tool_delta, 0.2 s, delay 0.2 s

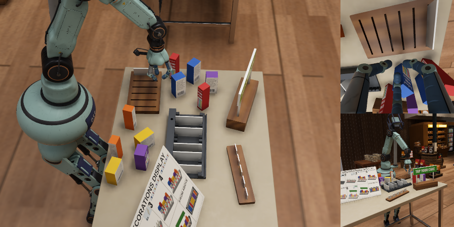R -78 1273 1332, 0 100 -3, 66 2 75, 28, tips 0 -22 146, 19 11 146, -19 11 147. Base. Camera 1389, -2 75 66, 100 2 0

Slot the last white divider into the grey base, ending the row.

R598526519499502534500i500500500m500500500
